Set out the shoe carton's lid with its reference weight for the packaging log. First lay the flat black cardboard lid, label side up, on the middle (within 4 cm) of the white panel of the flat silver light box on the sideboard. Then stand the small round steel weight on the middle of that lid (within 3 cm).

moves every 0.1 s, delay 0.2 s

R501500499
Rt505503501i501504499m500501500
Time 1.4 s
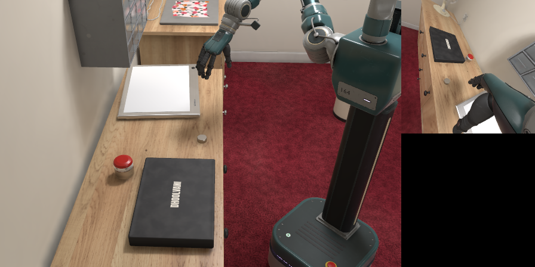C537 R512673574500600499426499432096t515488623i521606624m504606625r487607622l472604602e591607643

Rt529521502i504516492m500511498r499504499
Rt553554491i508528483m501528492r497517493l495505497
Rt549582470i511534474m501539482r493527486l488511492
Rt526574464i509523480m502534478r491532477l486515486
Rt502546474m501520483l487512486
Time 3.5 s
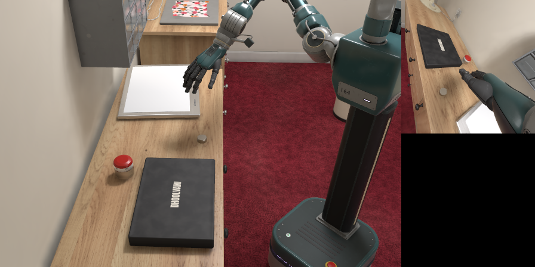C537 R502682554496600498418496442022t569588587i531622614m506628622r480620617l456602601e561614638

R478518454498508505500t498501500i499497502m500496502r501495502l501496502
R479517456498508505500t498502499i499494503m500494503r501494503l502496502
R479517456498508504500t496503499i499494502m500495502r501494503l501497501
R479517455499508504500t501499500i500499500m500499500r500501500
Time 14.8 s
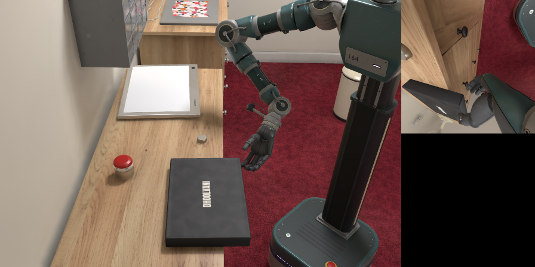C537 R535725514443493418497600494058t515510624i521583625m504583625r487584621l473583611e527650599

R500499500500500500500
hold
R500499499
R497499496
R494499492499500501500
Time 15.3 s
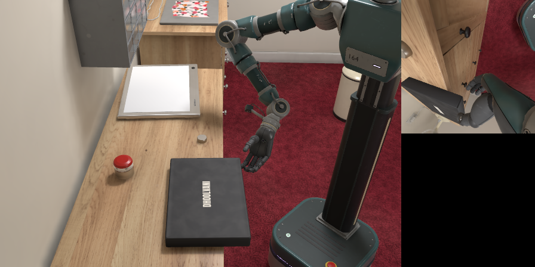C537 R535725514444493417496600494058t515510624i521583625m504583625r487584621l473583611e527650600

R489499486498500502500
R485499482497500502500
R483498480497500502500e495499488
R484498481498500501500
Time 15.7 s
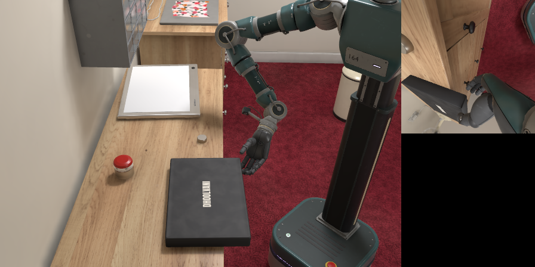C537 R530725508444490417494599492058t515510624i521583625m504583625r487584621l473583611e526650597

R487499485498500501500
R491499489t500503500i500497500m500497500r500497500l499505498
R496498495498500502500t500509500i500491500m500492500r500492500l499500498
R499497498497500502500t500512500i500488500m500488500r500488500l499496498
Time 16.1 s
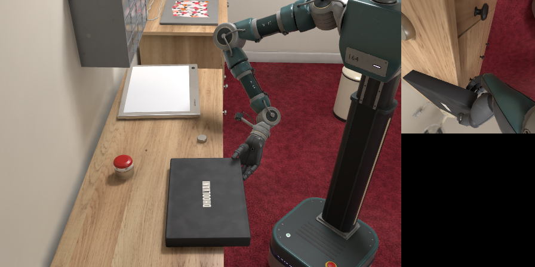C537 R524724502445486418492599489057t515511624i521582625m504583625r487584621l473583611e525650593

R502497500496500502500t500511500i500488500m500488500r500488500
R502496500496500503500t500510500i500489500m500488500r500488500l500492499
R501497500497500503500t500510500i500489500m500489500r500488500l500488500
R501497500497500502500t500509500i500496500m500494500r500495500l500487500
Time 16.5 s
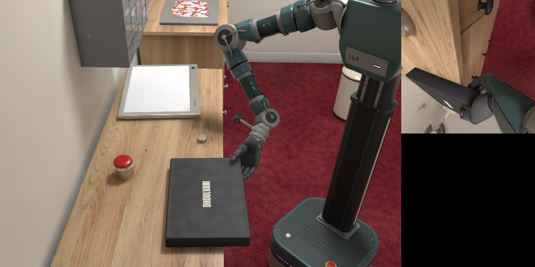C537 R524723501445480419489598483029t515524624i521568625m504568626r487569622l472578609e525652593

R501496500496500502500t500504500i500496500m500496500r500496500l500493500
R501496500496500503500r500498500
R501497500497500503500t500510497i500494499m500497499r500493500
R501497500497500502500t502521492i500490496m500495497
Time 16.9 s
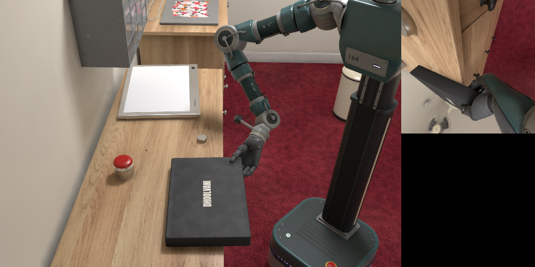C537 R523721501446474420486597479016t515529625i521561625m504561626r487562622l472568609e526653593

Rt502521492m500495497r500495499
R502499500t501517494i500495498m500496499
R502500500499501500500t501514495i500499500r501494498
Rt502525489i500494498m500497499r501494498
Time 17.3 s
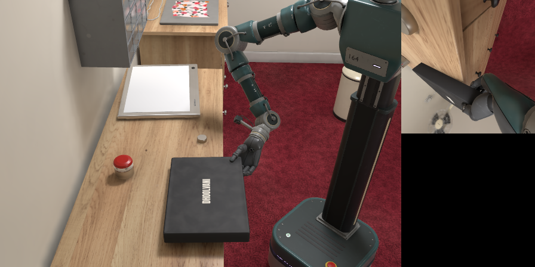C537 R523720501447471420483596476006t516534623i521553622m504555623r487561622l471569609e526653593

Rt505538480i499486494m500493497r501492497l501496500
R501496500t505539479
R501491501500500499500t505539478m501495498l502495499
R501484501i500490496r500494498l502494499
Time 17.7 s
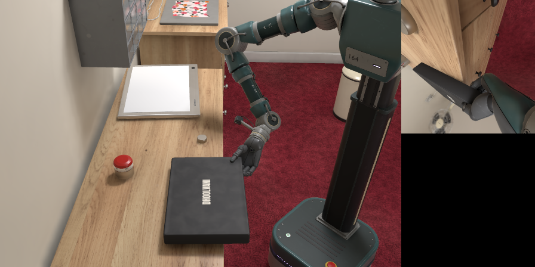C537 R523720501447470421483595476000t516536623i520550621m504549621r488560622l471570610e526653593

R502477500
R501472500m500497498l503494499
R501470499t502536480m500496498e496482510
R501473499
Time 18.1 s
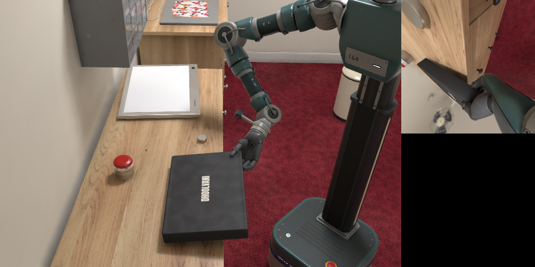C537 R523711502446471421484596476000t518537622i520550621m505550621r488558621l471569609e525649597

R501479500
R502487500
hold
hold
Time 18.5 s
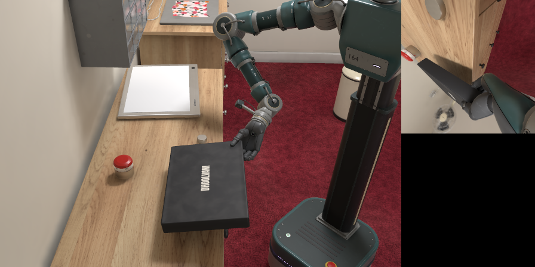C537 R523703502446471421484596476000t518537623i520550621m505550621r488558621l471569609e525644600

R501499500t501536479i500490496m500495497l504495499
hold
R501499504499501501500
R502499511499502501500t500536480i499491497l504496499
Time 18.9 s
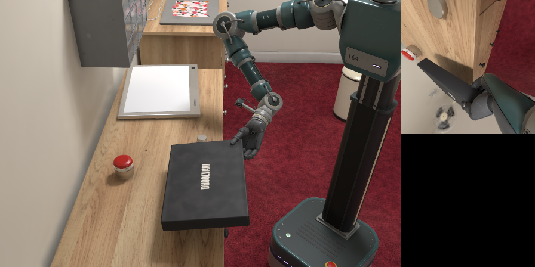C537 R523702501446471421484596476000t518537623i521550621m505550621r488558621l471569609e525643600

R502498523500504500500
R502498538500507500500
R502498548500509500500
R503498552500509500500
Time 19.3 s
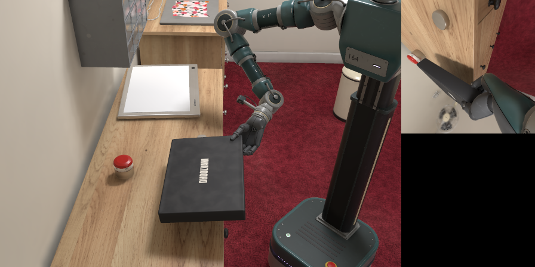C537 R523702511442471424482596477000t518537622i521551622m505550621r488558621l471570609e527642606

R503497552499510501500
R502497552499510501500
R502498552499510500500
R502499553500510500500t499536480m500494496r500496499l505496499
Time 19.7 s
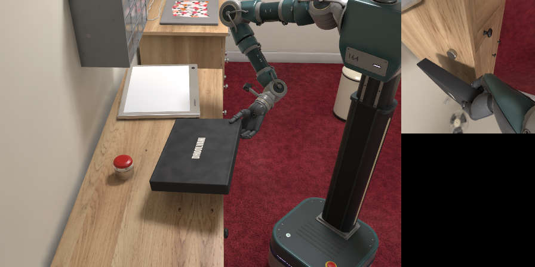C537 R524701534432471433479596480000t518537622i521551622m505550621r488558621l471570609e532636618

R503499552500510501500
R502500552499510501500
R502501552499510501500m500493496l505497500
R502501552500510501500
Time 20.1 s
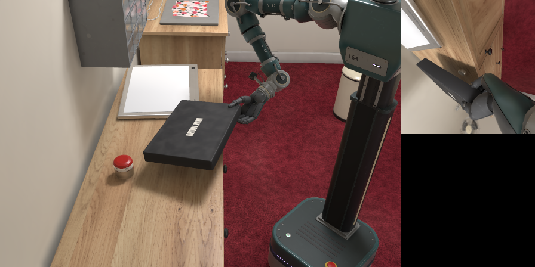C537 R524701557423471443477596483000t518537622i521551622m505550621r488559621l472570609e537629626

R502501552500510500500
R502501552500510500500
R502502552500510500500t498535481r500495498l505498499
R501502552500510501500
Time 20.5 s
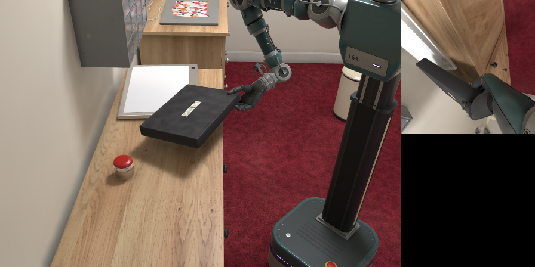C537 R525701580416471455475596486000t518537622i521551622m505550621r488559621l472570609e541623630

R501503552500510501500
R502503551500510500500
R502503551500510500500
R501502550500509501500
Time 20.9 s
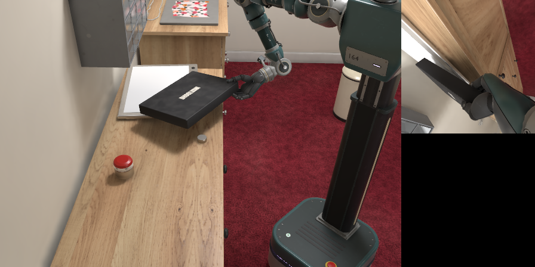C537 R525702604410471467473596490000t517537622i521551622m505550621r488559621l472571609e542620632

R501502541500508501500
R501501529500506500500
R501501515
R501500505500502500500t498535481i499491496m500492495r500496499
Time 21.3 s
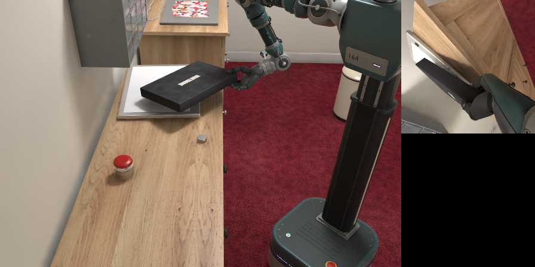C537 R525703622407471477471596493000t517537622i521551622m505550621r488559621l472571609e542621632

R501500500
hold
hold
hold
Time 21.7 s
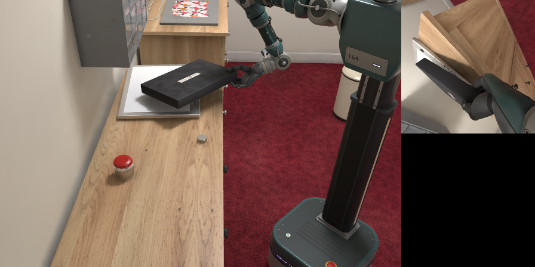C537 R526703624407471479472596494000t517537622i520551622m506551621r488559621l472571609e542621632

hold
R500500498t497535481i500492497m499490494l506498499
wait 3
R500505500500500500500
R500511500500500499500
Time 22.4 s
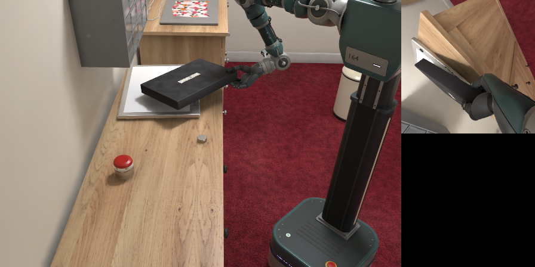C537 R525703623407471479472596494000t517537622i521551622m506550621r488560621l472571609e542621632

R500516500501500498500
R500518500501500497500
R500517501e501510500
R500514500500500498500t498527487i499494498m499493495r500496499l502498500e501508500
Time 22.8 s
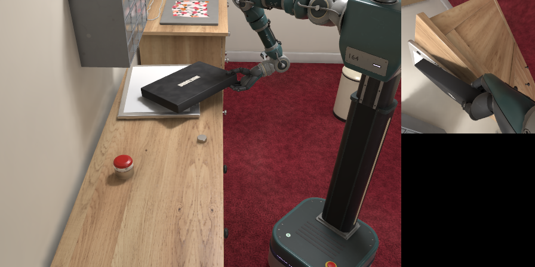C537 R525709624406473479474596494000t517537622i521551622m506550621r488560621l473571609e541626630

R501509501501500497500t499510497i500498500m500498499r500499500l501500500
R500504499501500496500t501500500i500500499m500502501r500499500l500501500
R501502499501500495500t502500499i500500499m501503501r500500499
R501501499501499495500t501500499i500501499m500504501r500501499l500503500
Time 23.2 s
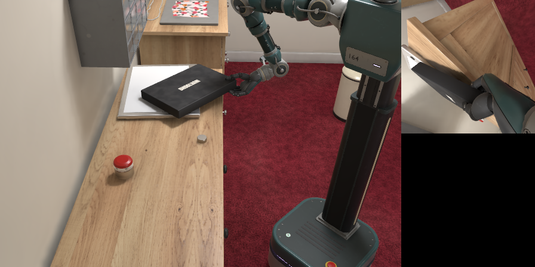C537 R525714624406475479475597495001t515535623i521553623m505549620r489561622l472572609e542628630

R501501499501499496500t501500499i500502500m501504500r500502500l501503500
R501501499501500496500t501496500i501507501m501508501r500506500l501507500
R500502499501500495500t500488501i501517502m500516503r499511500l501515500
R500502499501500495500t499482502i500526503m499521504r499518499l501518499
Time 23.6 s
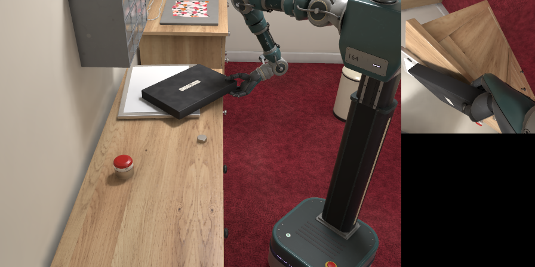C537 R525715624404481478481598496006t516533623i521555622m505553621r489564622l472574609e542626631

R501502499501500495500t499481501i499525502m499522503r499516500l501518496
R501503499501500495500i499513501m499515502l501508498
R500503499502500494500t500494500i500503500l500502499
R500503499502500495500m499503500l500497501
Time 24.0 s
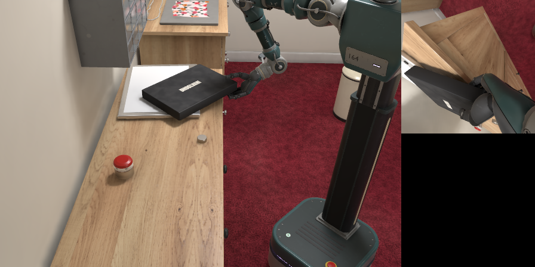C537 R525716624403488478489599497051t515514624i521583625m505578625r488582621l473595607e542623631

R501501499501500497500l499497501
Rl499499501
Rl499500500
R500500499l499500500
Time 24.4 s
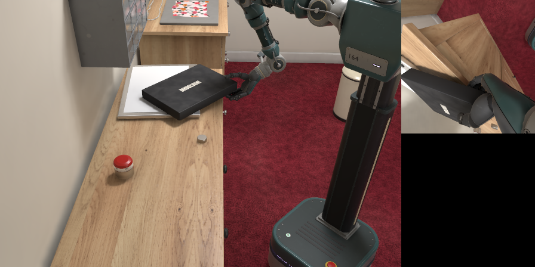C537 R525718624403495478495600499058t515510624i521583625m504583625r488584621l473590609e542620632

Rl500497501
Rl500496500
R502499498500501498500
R505499496500503494500
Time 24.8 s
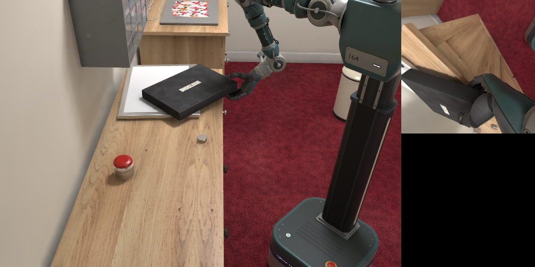C537 R525718624403495478495600499058t515510624i521583625m504583625r488584621l472588610e542620632

R509498495501506490500
R513498493502507487500
R514498491502508485500
R514498490502509484500
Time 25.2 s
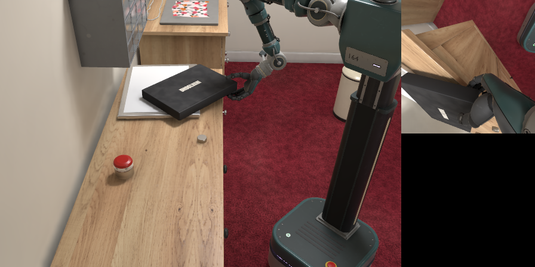C537 R528718623401508485508600500058t515510624i521583625m504583625r488584621l472586609e543614633

R514498490502509484500
R514498490502509485500
R510496491501511487500
R505494493499514491500
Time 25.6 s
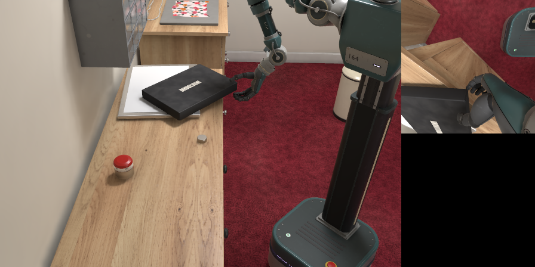C537 R534718619405530499530595500058t515510624i521583625m504583625r488584621l472586609e545605633

R501492494499517495500
R499492495499518497500
R497492494499518498500
R497491495500518498500
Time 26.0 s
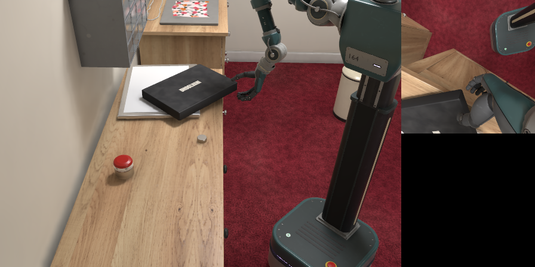C537 R535715618410540520538592491058t515510624i521583625m504583625r488584621l472586609e547600634

R497491495500518498500
R497491496499518498500
R497491496499518498500
R497491496499518498500
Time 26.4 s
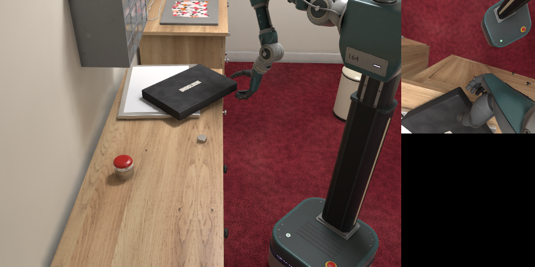C537 R534712617420542543537591480058t515510624i521583625m504583625r488584621l472586609e548597634

R495492498499517498500
R491493503500514498500
R485495509500508499500e508492503
R481498516500500500500
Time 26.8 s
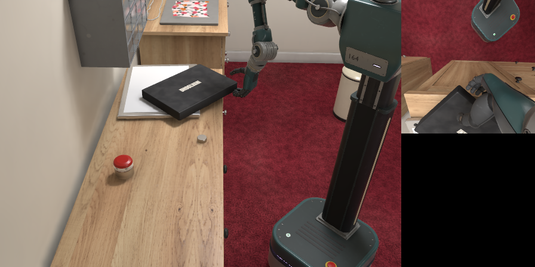C537 R532709617434545560534589470058t515510624i521583625m504583625r488584621l472586609e550595634

R478500520500495500500
R477500522500492500500
R477499521500490500500
R478499521500490500500
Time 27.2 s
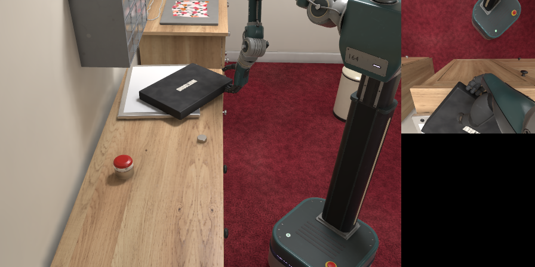C537 R522708625432546557535589471058t515510624i521583625m504583625r488584621l472586609e553590635

R479500522500490500500
R479500523500489500500
R480500524500488500500
R480500524500488501500
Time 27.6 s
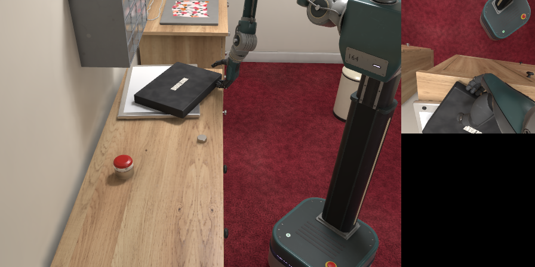C537 R513708634424546546539589477058t515510624i521583625m504583625r488584621l472586609e554586634

R482499521500490501500
R486499516500492500500
R492500511500495500500
R497500504500498500500
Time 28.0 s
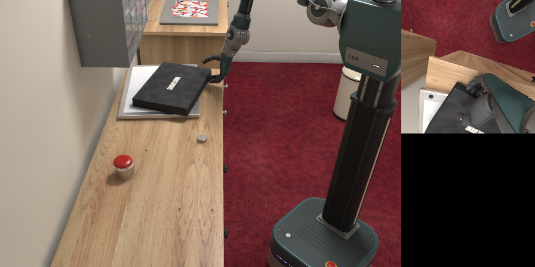C537 R505708643418545534542589483058t515510624i521583625m504583625r488584621l472586609e555585635

hold
hold
R500499499
hold
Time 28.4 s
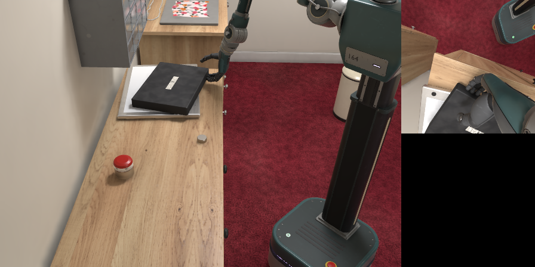C537 R504708644417546533543589484058t515510624i521583625m504583625r488584621l472586609e556586635

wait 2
R503500493500499500500
R504500486500498500500
R500499475500495500500
R494499470500492500500
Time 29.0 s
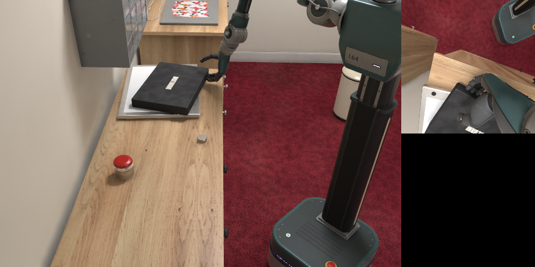C537 R504708643417546532543589484058t515510624i521583625m504583625r488584621l472586609e555585635

R486500481500491500500
R479500497501491501500
R476500509500491501500
R478500516500490500500
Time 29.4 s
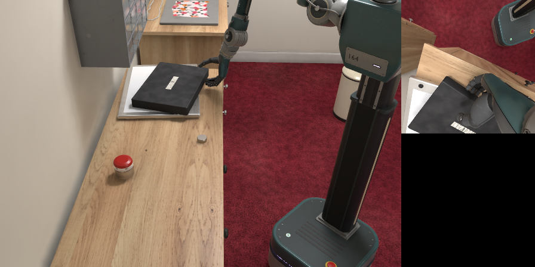C537 R500708634414546523544589489058t515510624i521583625m504583625r488584621l472586609e552586633

R478499518500490500500
R478499517500490500500
R477499516500489500500
R478499516500490500500
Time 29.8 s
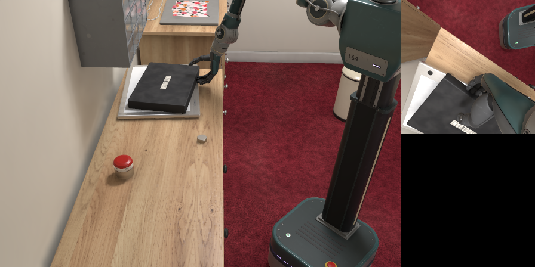C537 R489708640411545510545589495058t515510624i521583625m504583625r488584621l472586609e553589634

R482499512500492500500
R487500508501494500500
R494499504
hold
